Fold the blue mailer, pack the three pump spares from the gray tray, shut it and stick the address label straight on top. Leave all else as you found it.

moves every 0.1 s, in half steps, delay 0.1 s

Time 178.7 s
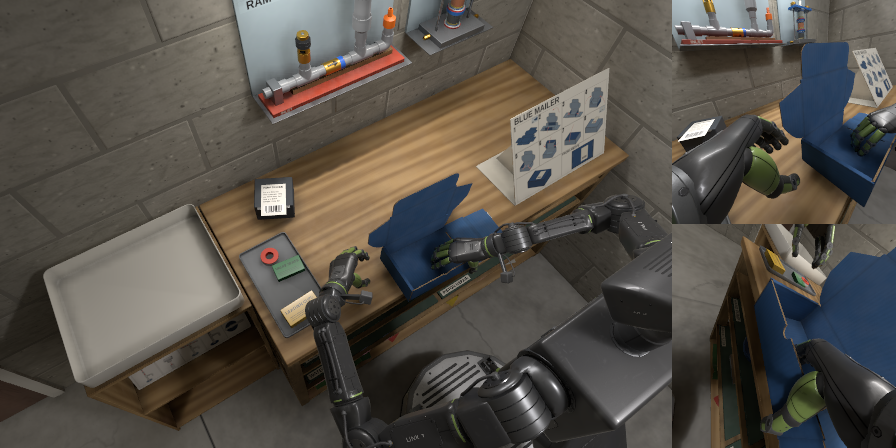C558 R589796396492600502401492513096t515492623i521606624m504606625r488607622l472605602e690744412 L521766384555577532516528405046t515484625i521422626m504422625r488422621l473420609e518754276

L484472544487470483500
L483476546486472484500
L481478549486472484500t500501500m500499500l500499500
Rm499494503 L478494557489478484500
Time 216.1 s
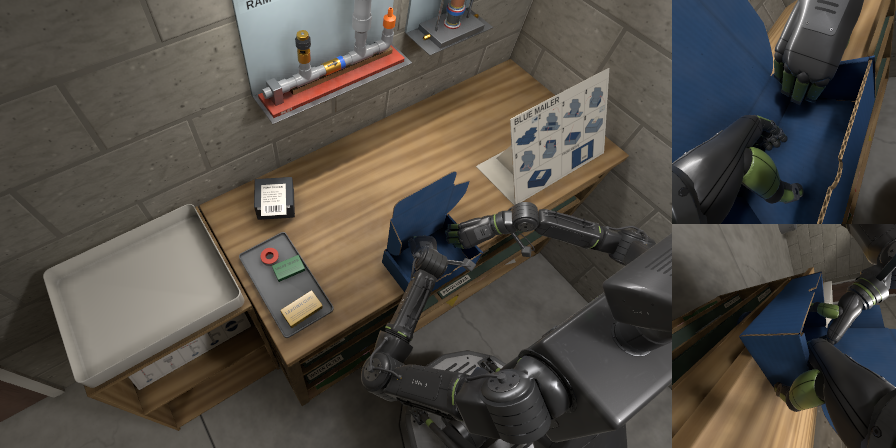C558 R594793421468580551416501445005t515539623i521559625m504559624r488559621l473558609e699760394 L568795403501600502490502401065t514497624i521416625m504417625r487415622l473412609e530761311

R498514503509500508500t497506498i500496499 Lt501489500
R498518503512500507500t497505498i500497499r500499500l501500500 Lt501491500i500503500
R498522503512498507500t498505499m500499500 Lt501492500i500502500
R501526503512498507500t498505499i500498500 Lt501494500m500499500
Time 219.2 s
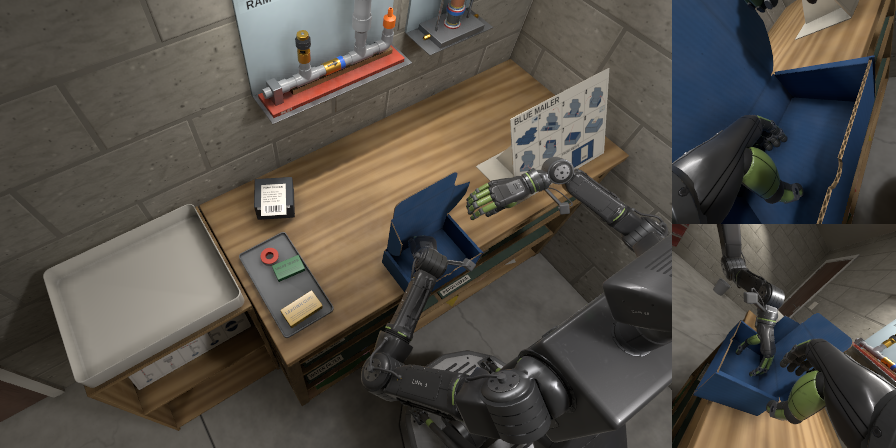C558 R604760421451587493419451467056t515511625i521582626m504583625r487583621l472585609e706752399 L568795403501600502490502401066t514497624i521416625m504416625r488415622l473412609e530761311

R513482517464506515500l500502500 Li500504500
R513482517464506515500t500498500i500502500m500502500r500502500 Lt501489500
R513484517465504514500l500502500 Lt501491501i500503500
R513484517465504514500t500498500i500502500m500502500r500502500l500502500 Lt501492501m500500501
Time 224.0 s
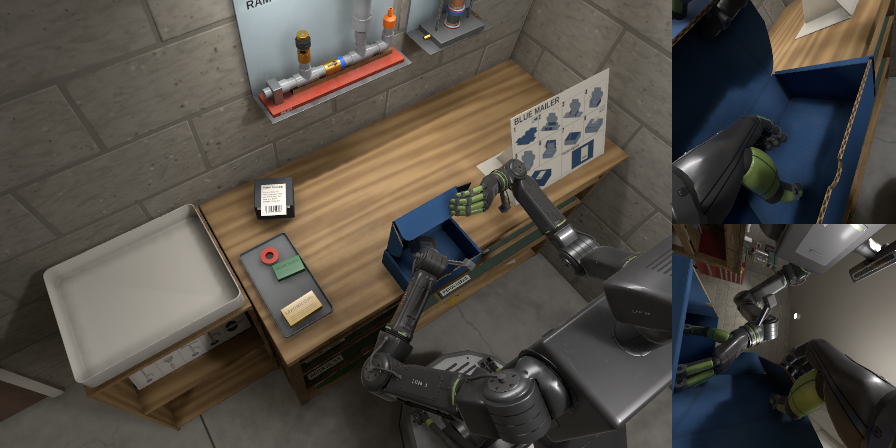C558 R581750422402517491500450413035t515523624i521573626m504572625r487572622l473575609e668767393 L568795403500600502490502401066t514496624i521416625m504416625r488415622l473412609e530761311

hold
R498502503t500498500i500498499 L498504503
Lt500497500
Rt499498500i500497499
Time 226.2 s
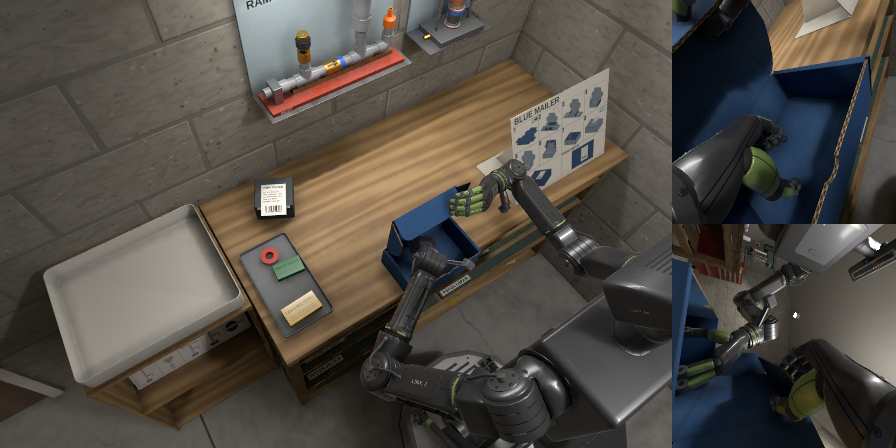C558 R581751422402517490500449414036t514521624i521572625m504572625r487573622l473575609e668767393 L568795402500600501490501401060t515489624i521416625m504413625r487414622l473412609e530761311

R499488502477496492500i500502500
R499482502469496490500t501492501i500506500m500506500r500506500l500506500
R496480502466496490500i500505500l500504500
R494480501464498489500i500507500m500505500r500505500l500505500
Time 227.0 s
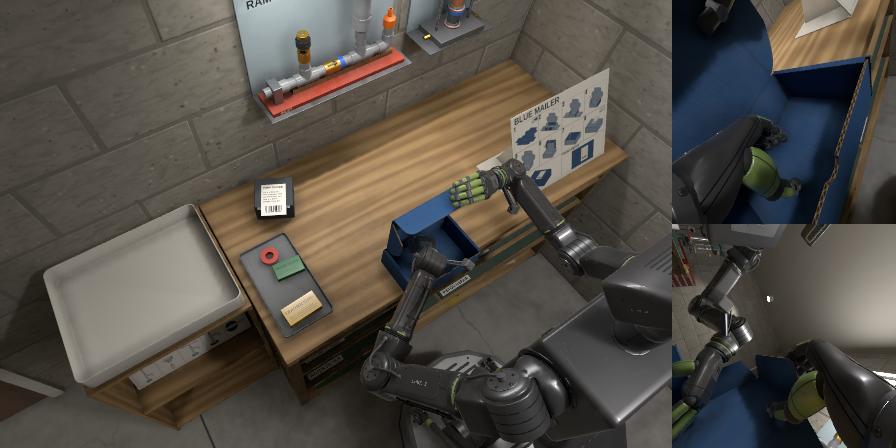C558 R580744422406525477492419442057t515511625i521584625m504582625r487582622l473584609e668767392 L568795403500600501490501401060t515490624i521416625m504414625r487414622l473412609e530761311

R505486510469502485500i500501500e519498503
R519486519473502487500t500498500m500503500r500503500
R545490533480502490500
R565494546485502493500t500499500l500501500
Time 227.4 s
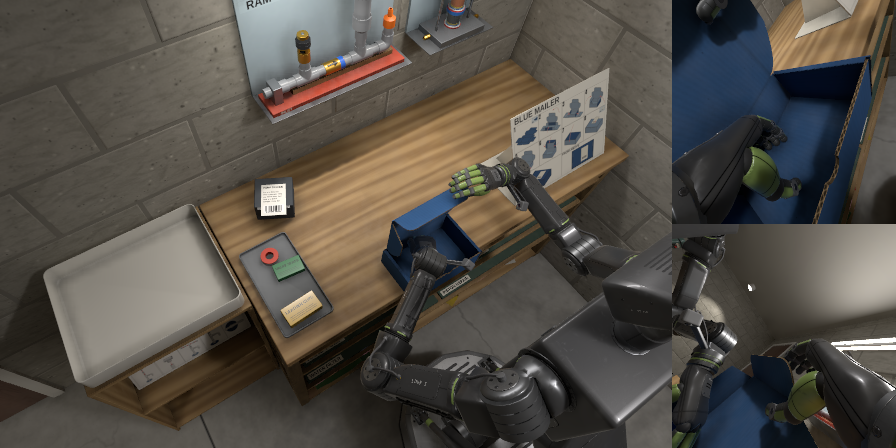C558 R582741424409530472482409462063t515508625i521587625m504586625r487586622l473589609e671767393 L568795403500600501490501401060t515490624i521416625m504414625r487414622l473412609e530761311

R572498550489502495500
R565500546488504493500
R546504536484508488500l500499500
R524508525479512484500t500501500i500499500m500499500r500499500l500498500
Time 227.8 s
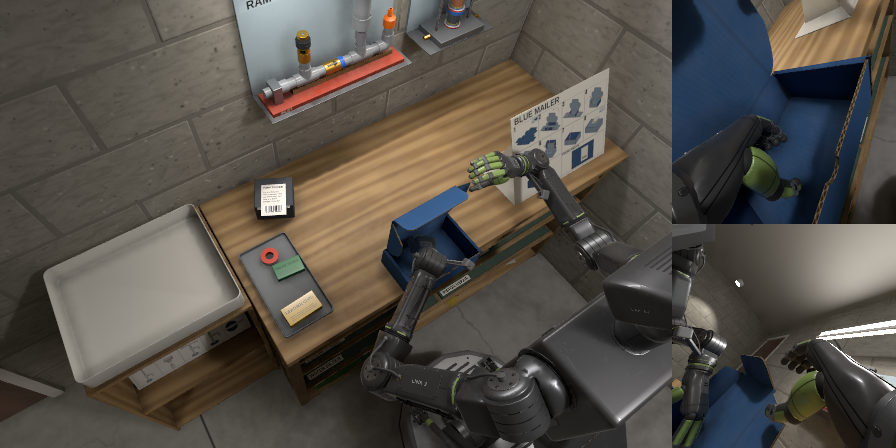C558 R597741434410531471477407472065t515507625i521587625m504587625r487587622l473590609e679764396 L568795403500600501490501401060t515490624i521416625m504414625r487414622l473412609e530761311

R508512514477514481500t500507500i500496500m500498500e539500491
R499512509475516480500t500501500i500499500m500499500r500498500l500499500e540500490
R497512508475516480500t500510499i500494500m500496500
R499512509475518480500t500499500i500499500m500499500l500499500
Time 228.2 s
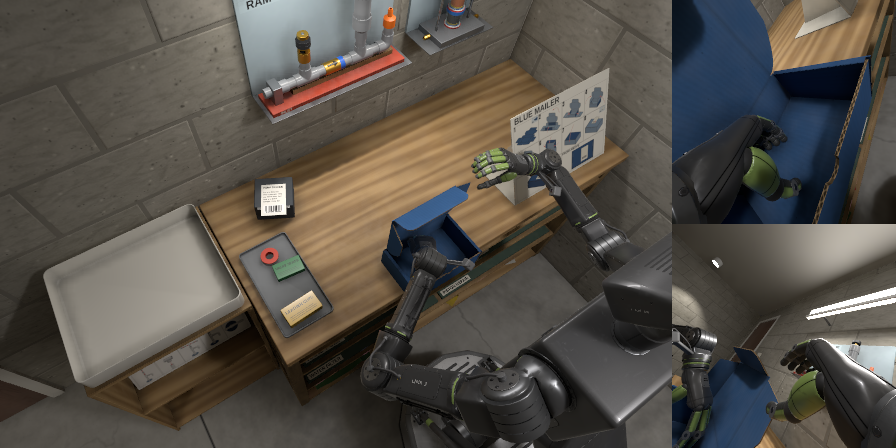C558 R601743438412539474462408491059t515511625i521584625m504585625r487586622l473588609e687764394 L568795403500600501490501401060t515490624i521416625m504414625r487414622l473412609e530761311

R499512509473518478500r500499500
R497512508473516478500t500496500i500501500m500499500r500498500l500498500
R496512510475516480500m500499500
R498512511475518480500t500501500i500499500r500498500
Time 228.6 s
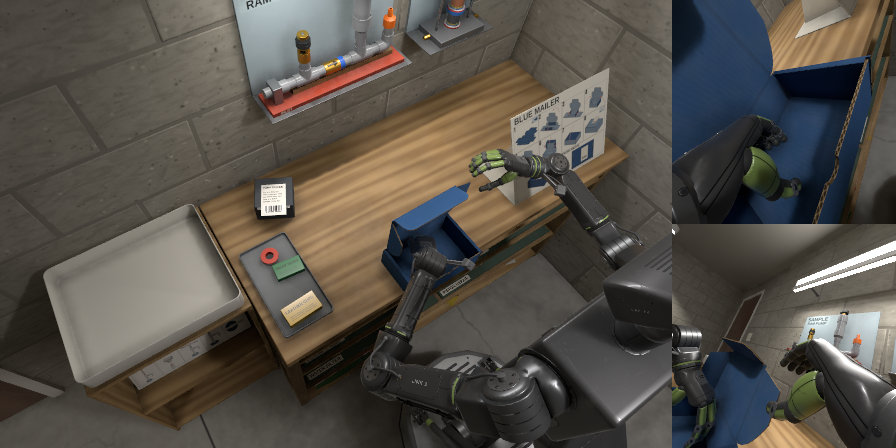C558 R602746440415548476448416515058t515511625i521583625m504584625r487584622l473586609e695763392 L568795403500600501490501401060t515490624i521416625m504414625r487414622l473412609e530761311

R498512511473518478500t500507500i500496500m500499500
R499512509473516478500t500502500i500499500r500499500l500499500
R498512511475516480500t500508499i500496500m500497500r500499500e540462516
R498512511476518478500t500499500i500500499m500498500r500498500l500498500e539456520
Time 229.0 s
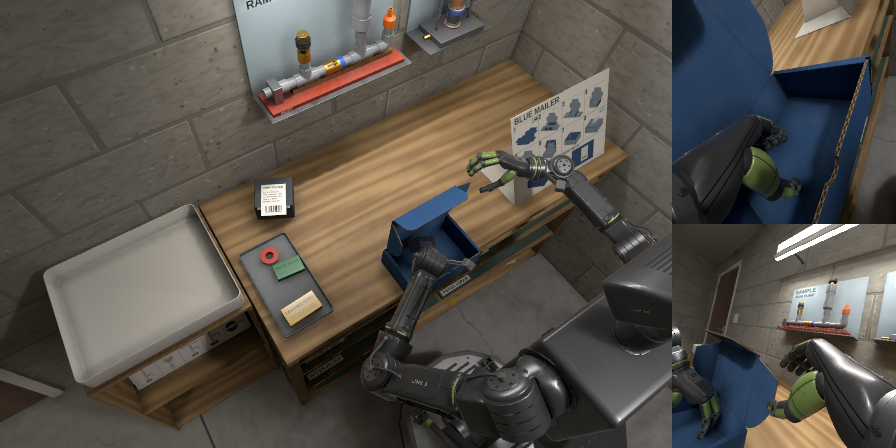C558 R602749442421556476439430537052t515515625i521580625m504582625r487583622l473585609e703758393 L568795403500600501490501401060t515490624i521416625m504414625r487414622l473412609e530761311

R498512511473518478500i500500499
R498510511473518478500t500497500i500501500m500499500r500498500l499498500
R497512512473518478500i500500501
R497512512475516480500t500502500i500499501r500499500
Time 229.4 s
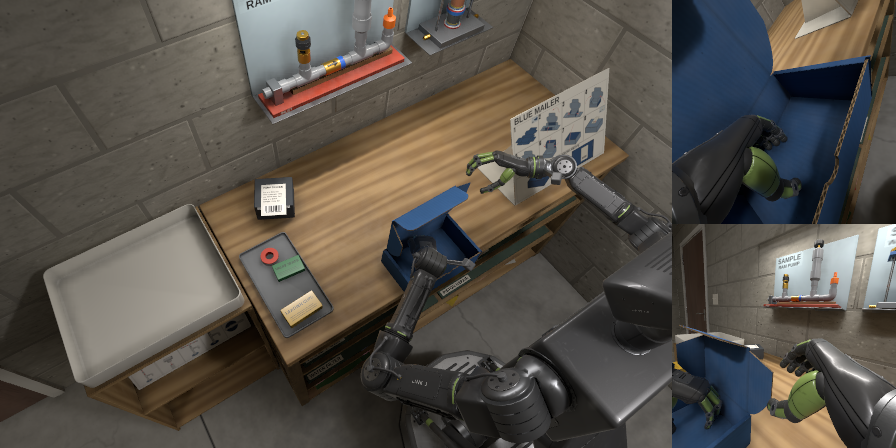C558 R602752444427564474435450557051t515514625i521580625m504581625r487581622l473583609e710749398 L568795403500600501490501401060t515490624i521416625m504414625r487414622l473412609e530761311

R498512511473516478500t500507500i500496500m500499500r500499500
R497512512473518478500t500502500i500499500r500499500l500499500
R493514515475518480500t500499500i500499500m500498500r500499500
R485518519477514483500m500499500
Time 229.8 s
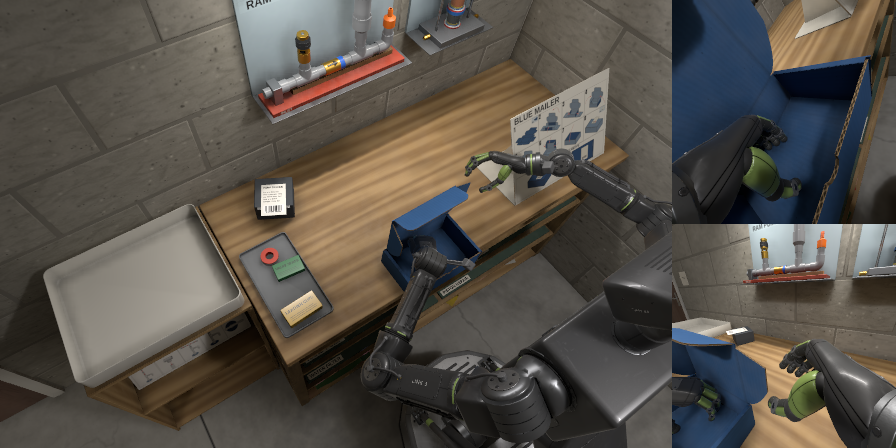C558 R602755446435569469437473573046t515518624i521578625m504579625r487580622l472582609e711741403 L568795403500600501490501401060t515490624i521416625m504414625r487414622l473412609e530761311

R470526533480512490500
R453530537482508498500i500501500
R443528523482502505500
R443522504484500506500
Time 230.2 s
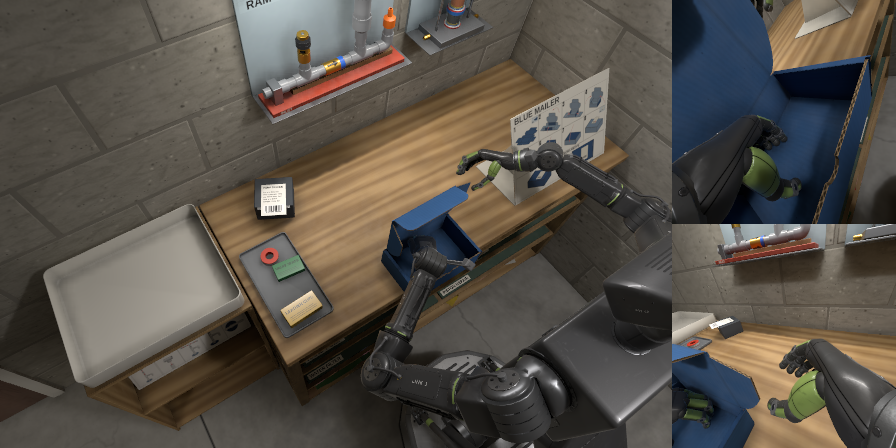C558 R597761452437569464442489581048t515515624i521578626m504578625r487579622l472581609e703743407 L568795403500600501490501401060t515490624i521416625m504414625r487414622l473412609e530761311

R456512491487500506500
R473504487491500506500
hold
hold
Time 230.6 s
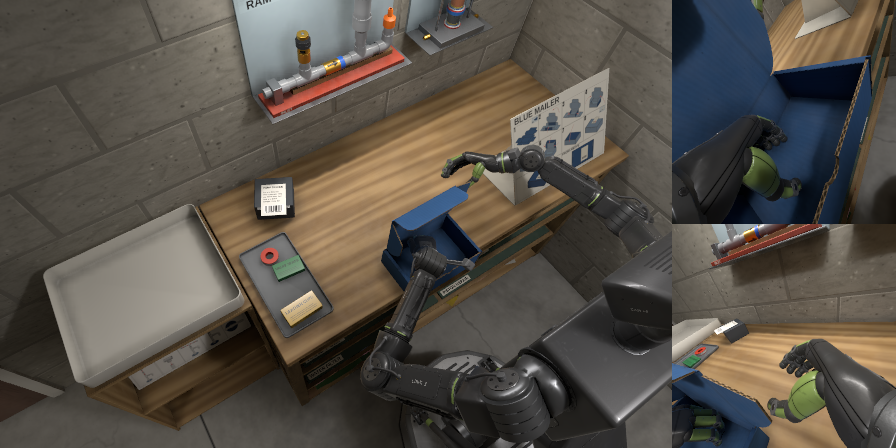C558 R588763451434561457442495581048t515515624i521579626m504578625r487579622l472581609e694747408 L568795403500600501490501401060t515490624i521416625m504414625r487414622l473412609e530761311

R498498499
hold
R499500497498500499500t500499500m500501500r500501500l500501500
R504502490497500501500
R511504479493502503500t500497500i500502500m500503500r500503500l500503500
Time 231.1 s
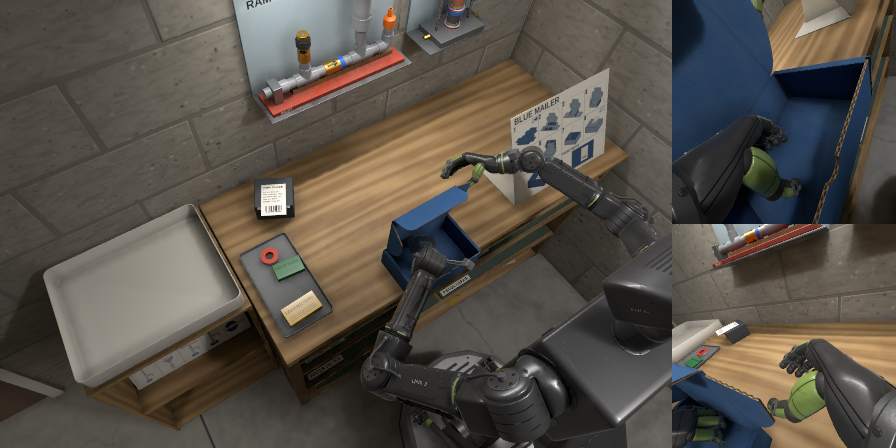C558 R588763451434561457442495581049t515515624i521579626m504579625r487579622l472581609e694747408 L568795403500600501490501401060t515490624i521416625m504414625r487414622l473412609e530761311

R524508463489504507500r500502500l500502500
R524510451486506510500t500492500i500506500m500506500r500505500l500505500
R515514443484506514500t500492500e545508469
R498508444486506515500t500490500i500505500m500504500r500505500l500504500
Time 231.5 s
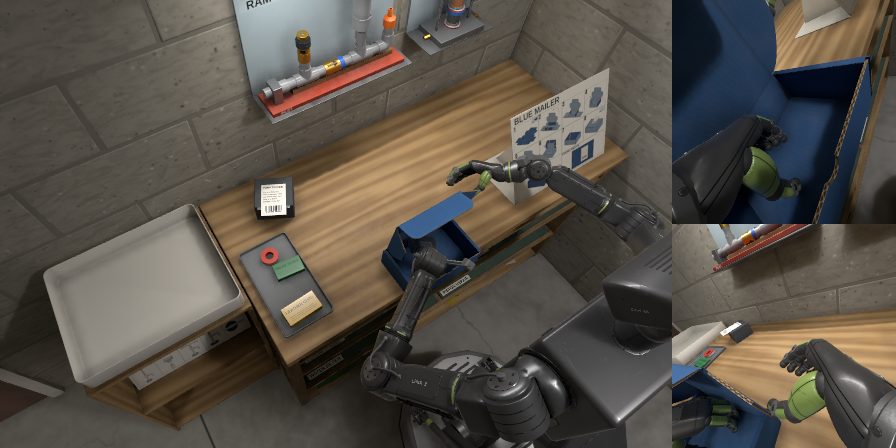C558 R592765443430554455445498583053t515514624i521581626m504582625r487582622l472585609e702748403 L568795403500600501490501401060t514490624i521416625m504414625r487415622l473412609e530761311

R475498449490504512500t501489500
R460486455492504509500t502494500i500497500m500497500r500498500l500497500
R454480464t503496500
R458480473t503503500i500496500m500495500r500495500l500496500
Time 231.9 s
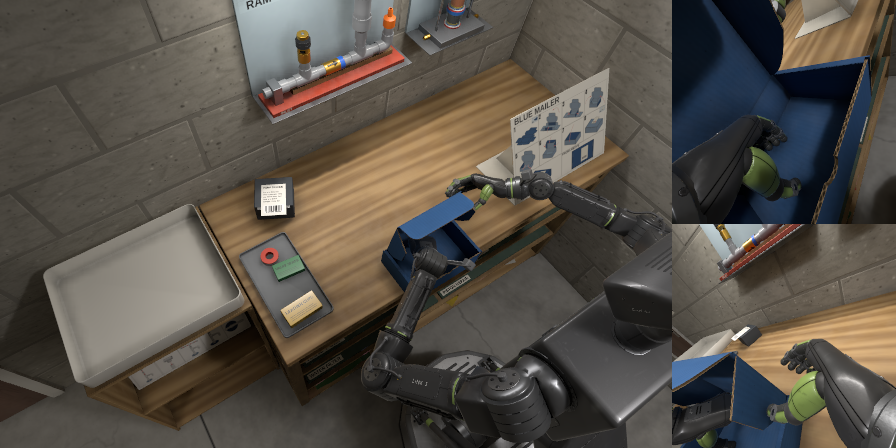C558 R589764433423544453448500586063t513507624i521586626m504585625r487586622l472588609e705751400 L568795402500600501490501401060t514490624i521416625m504414625r488415622l473412609e530761311

R464486482t502504500i500495500m500495500r500495500l500496500
R468490487t501512500i500490500m500495500r500490500l500491500
R471494489t501512500i500495500m500495500r500495500l500496500
R472494492t502512500i500489500m500489500r500489500l500489500
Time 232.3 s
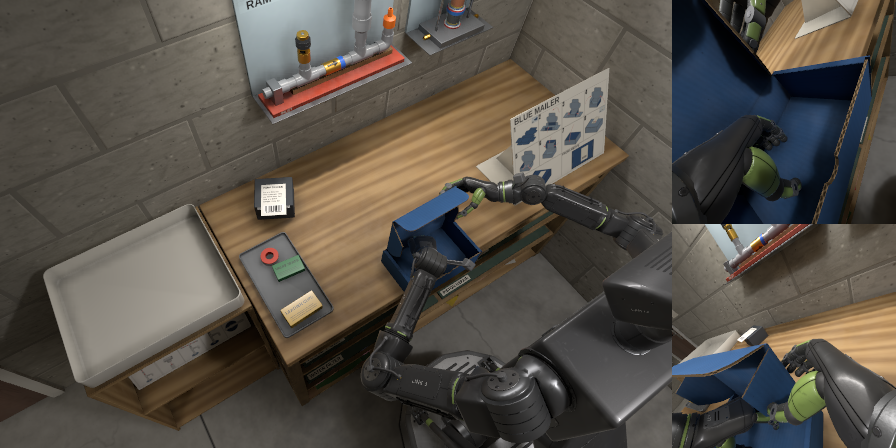C558 R582761428423543453448501586052t513511624i521578626m504579625r487579622l472581609e700753401 L568795403500600501490501401060t514490624i521416625m504414625r487414622l473412609e530761311

R474496493t502500500i500500499m500499500r500496500l500496500
R476498497t502501499i500499499
R479498499
R481498500t502507499i500494499m500496499r500495500l500495500
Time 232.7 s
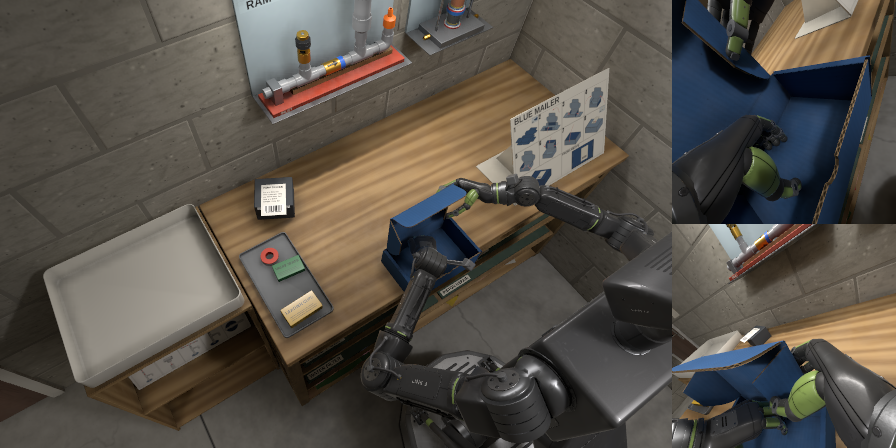C558 R577760426423543453448501586041t513518624i521573625m504575625r487571622l473573609e696755401 L568795403500600501490501401060t514490624i521416625m504414625r487414622l473412609e530761311

R483498501t502507500i500494500
R487498501
R492500502m500498500
Rt501504500i500498500m500497500r500498500l500498500
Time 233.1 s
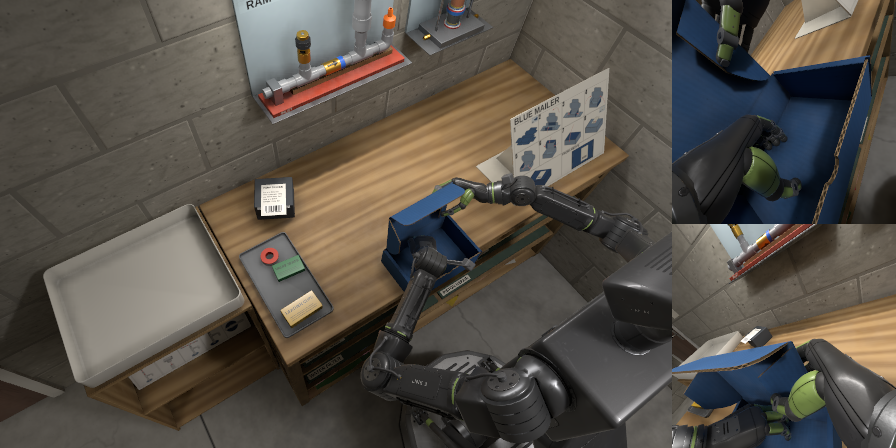C558 R574759427423543453448501586032t514523624i521568625m504571625r487567622l473569610e693755402 L568795403500600501490501401060t514490624i521416625m504414625r487414622l473412609e530761311

R494500501i500498500r500498500l500498500
Rt501504499i500497500m500497500r500497500l500497500
Rt501505499i500497500m500497500r500497500l500497500
hold
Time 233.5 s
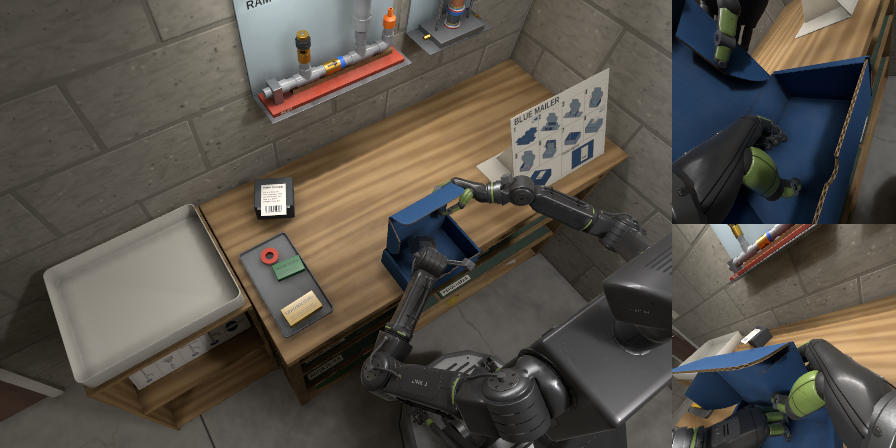C558 R574759427423543453448501586027t514525624i521565625m504568625r487564622l473567610e693755402 L568795403500600501490501401060t514490624i521416625m504414625r487414622l473412609e530761311

Rt501505500i500497500m500498500r500498500l500498500
Rt501506499i500497499m500498500r500498500l500498500
Rt501507499i500495499m500498500r500498500
Rt501509498i500494499m500497500r500498500l500498500
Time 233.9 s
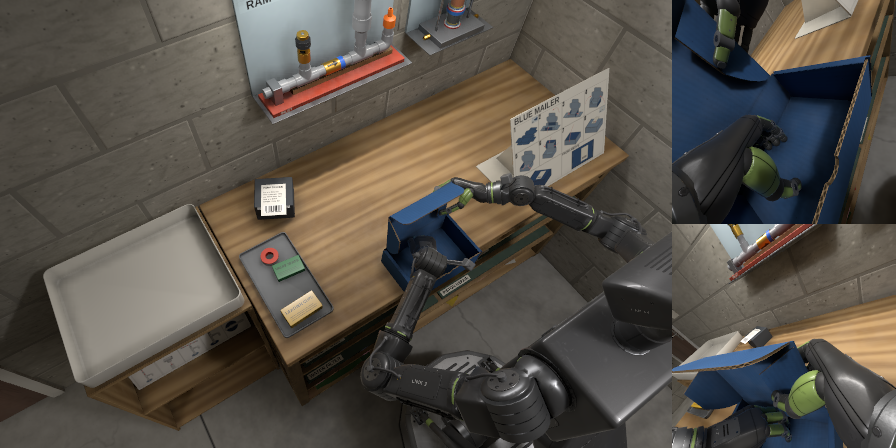C558 R574759427423543453448501586022t515528624i521563625m504565625r487562622l473564610e693755402 L568795403500600501490501401060t515490624i521416625m504414625r487414622l473412609e530761311

Rt501509498r500498500
Rt501509498i499494499m500497500r500498500l500498500
Rt500508498i499494498m500497499r500497500l500497500
R503500499i499494498m500497499
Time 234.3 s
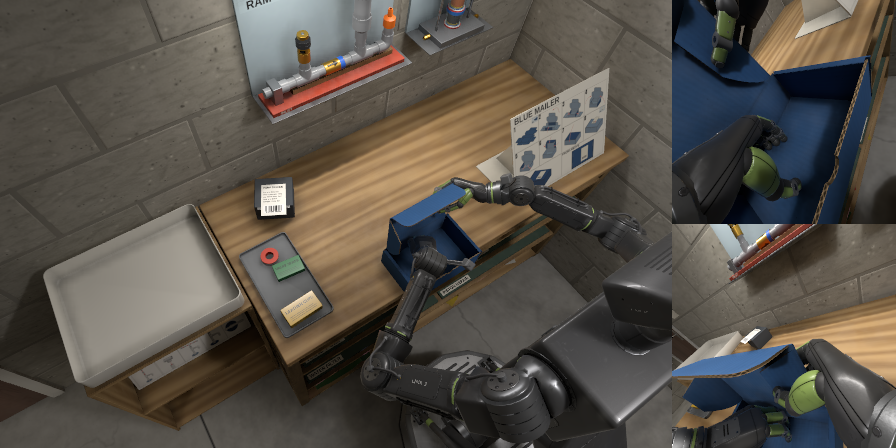C558 R573759427423543453448501586012t515534622i521560625m504562625r487559622l473562609e693755402 L568795403500600501490501401060t515490624i521416625m504414625r487414622l473412609e530761311

R507502500i500496499
R518504502t500501500i500499500m500500501r500501500l500501500
R528506504t500498500i500502500m500502501r500502500l500502500
R542506512t500496500i500504500m500505500r500504500l500505500
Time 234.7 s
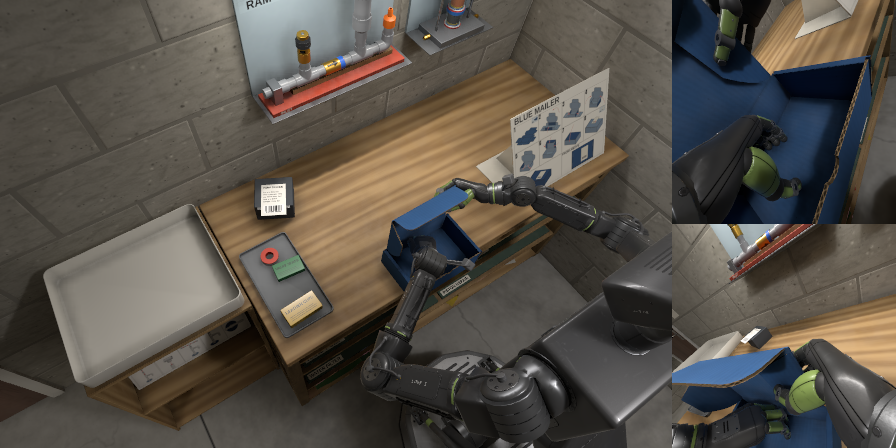C558 R575760426423543453448501586008t515536622i521558624m504560624r487558622l473559610e695755401 L568795403500600501490501401060t515490624i521416625m504414625r487414622l473412609e530761311

R551508520t501500500i500499500m500501500r500499499l500501500
R557510529501498498500t501500500i500501500m500502500r500500499l500502500 L496534488
R560508533503498495500t500497500i500505500m500505500r500503499l500505500 L496528488
R567502526509498486500t499480501i500517500m500515500r500522500l500522500 L496514488500498500500
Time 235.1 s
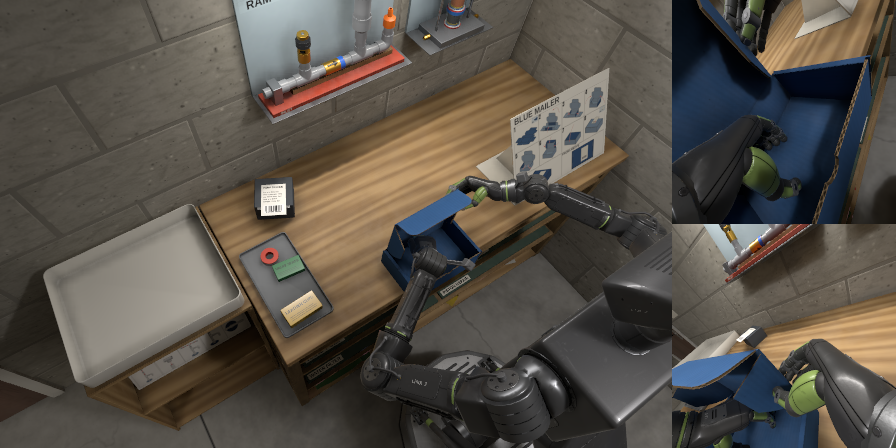C558 R586762430423544453448500585014t516533623i521561625m504563625r487561622l473562610e704751400 L568795402500600501490501401060t515489624i521415625m504413625r487414622l473412609e530761311

R572498513514496478500t499493502i500508501m500505501r500509500l500509500 L498500489500496500500t500504500i500498500m500500501r500498500l500499500
R572494503517496473500t500485501i500514500m500513500r501513500l500514499 L501492491503488499500t500506500i500497500m500499500r500498500l499498500
R565492494518494471500t500496500i500504500m500504500r500502499l500502499 L503484495504480500500t500506500i500495500m500498500r500496500l500496499
R550494489519494470500t500488500i500512500m500512500r500511500l500508500 L510484499506472502500t501505500i500495500m500496500r500496500l500496499
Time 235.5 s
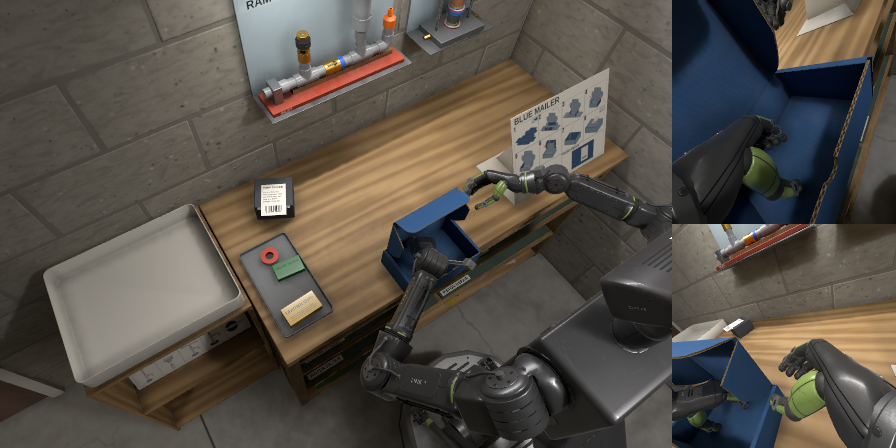C558 R602763435432558456446500584038t515521624i521574625m504573625r487575622l473577610e716741400 L567795402500600501494501400064t514492624i521414625m504413626r487413622l473411609e530762310

R535496486519492470500t500491500 L513490501508466503500t501504500i500496500m500496500r500495500
R526498486519492470500r500507500 L513494501506464502500t500505500i500495500m500495500r500495500l500496498
R521498485521492471500l500504499 L512494503506464502500t500505500i500495500m500495500r500495500l499495498
R521498485521492471500 L512494503506464502500t500506500i500494500m500495500r500495500l499494497
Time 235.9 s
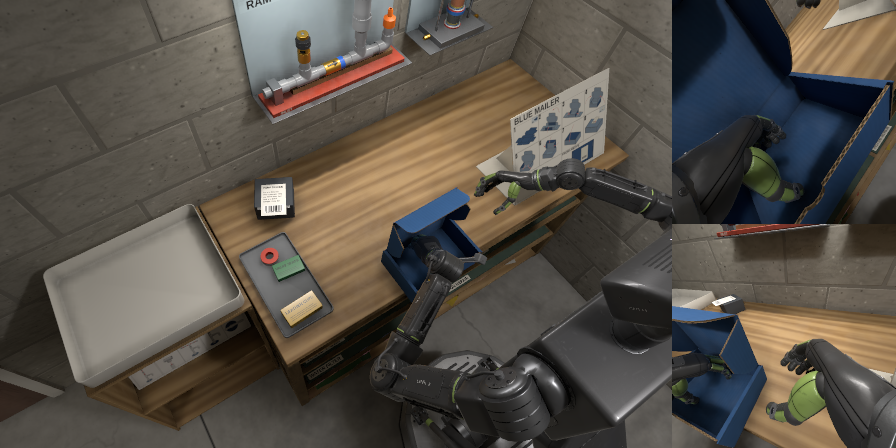C558 R611763433449578463442501581061t515509624i521585625m504585625r487585622l473585610e721732401 L570793402498600505518505402075t515498625i521408625m504408625r487407622l473408608e537766312

R520498484521494471500 L513494501506464502500t500505500m500495500r500495500l499494497
R520500484521494471500l500501500 L512496503505464503500t500505500i500495500m500495500r500495500l499495497
R521500482519492470500 L508496505505468503500t500504500i500496500m500496500r500496500l499494497
R520500484519492470500 L501498513503478502500m500497500
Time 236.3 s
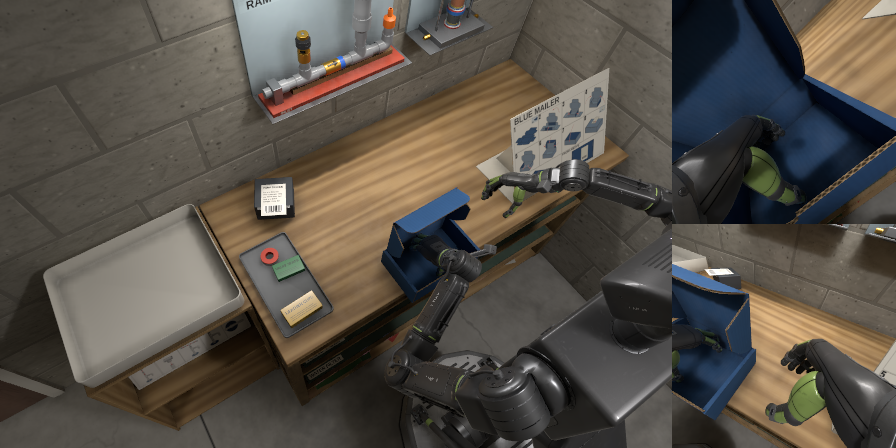C558 R617764430470592475438501579062t515508624i521585625m504585625r487586622l473588609e720729403 L573792404495600509544510411088t515505625i521402625m504402625r487401622l473405607e546770315

R520500484521492471500 L492498521503486499500
R518500483520494472500 L481498530e499488523
R517500485517494473500 L475498536502498501500e493484526
R513500487513494480500 L472498541
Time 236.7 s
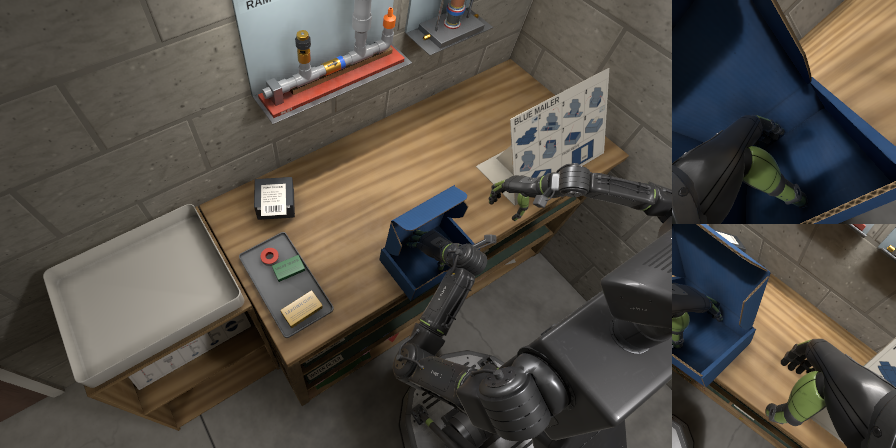C558 R623765428492599488435503576062t515508624i521585625m504585625r487586622l473588609e718729405 L571792408494599510554512417094t515508624i521399625m504399626r487399622l472402605e550770319

R508500491509496486500 L472498541
L472496541500502500500
R502498497 L473496540i500501500
L478498531
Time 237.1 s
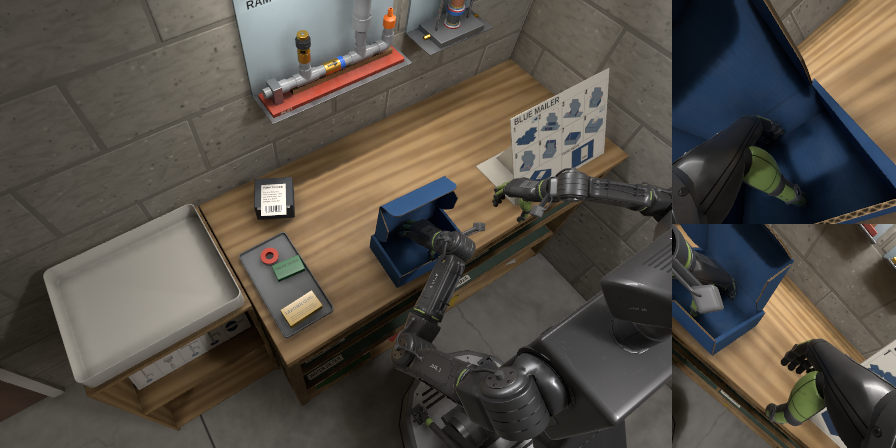C558 R625765427503600495433505574062t515508624i521585625m504585625r487586622l473588609e716730406 L565792418493599510554512417094t515507624i521399625m504399625r487399622l472401605e549766325

L484498521t500497500i500503500m500503500r500503500l499500500
L493494507t500497501i500502501m500501500
L502486494504500500500t500492502i500504501m500502500r500506500l500503501
L510472485508500503500t500487502i500507501m500503500r500505500l500502501
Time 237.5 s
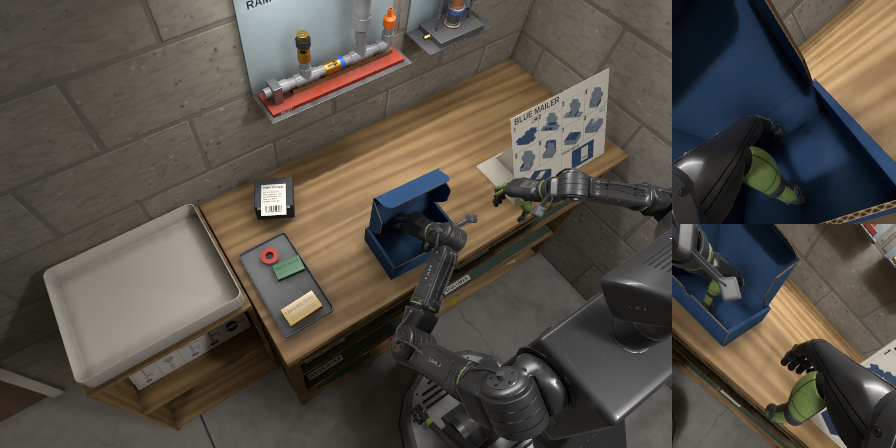C558 R625765427503600495433505574062t515508624i521585625m504585625r487586622l473588609e716729406 L562791423493599510554512416089t515505625i521401626m504401625r487401622l472403606e548764328

L511458479508500505500t500490501
L512444477510500506500t500499498i500504499m500508500r500504500l500503501e489496498
L514434474510500506500t500500498i500504499m500505500r500504500l500504502
L522436462t500499498i500500499m500505500r500504500
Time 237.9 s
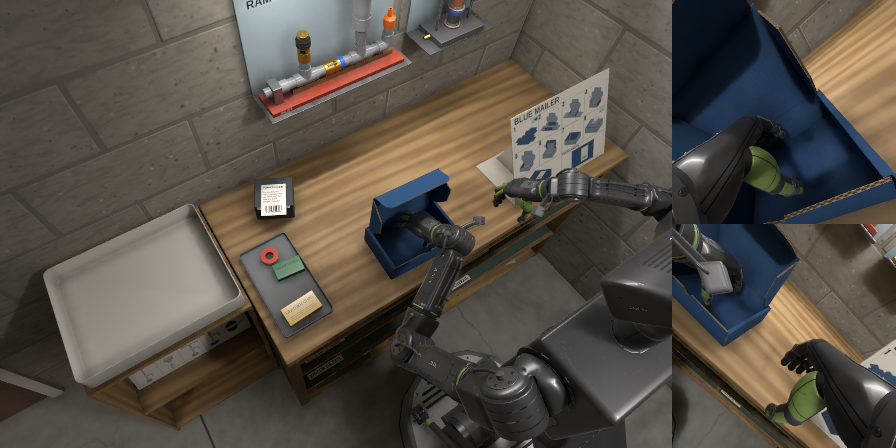C558 R625765427503600495433505574062t515508624i521585625m504585625r487586622l473588609e716729406 L564781419489598517553520418073t515495626i521409626m504407625r487407622l473407608e546764326

L532446449t500499499i500502500m500504500r500503500l500501500
L540460437495500497500m500502500
L544472431490500494500t500495500i500506500m500503500
L536482443487500494500t500501500i500501500m500501500
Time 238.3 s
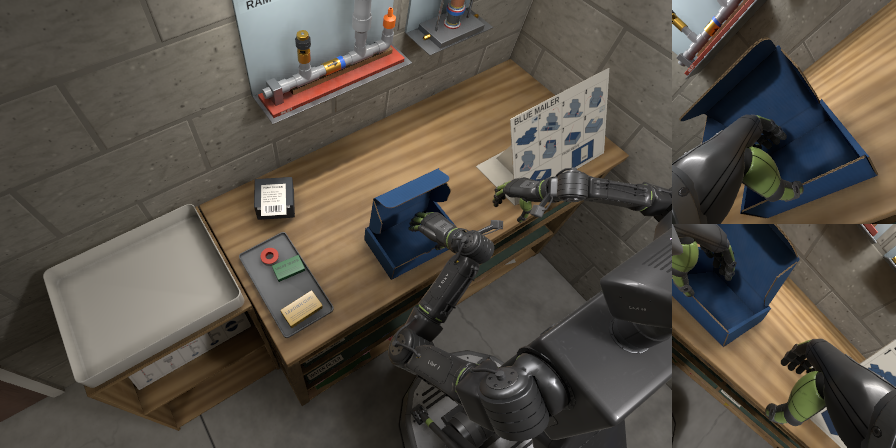C558 R625765427503600495433506574062t515508624i521585625m504585625r487586622l473588609e716729406 L570771410489598518553521418069t515495624i521411626m504411625r487410622l473412610e548765326

L523488460490500496500t500501500e507500504
L510494480
L503498492
hold
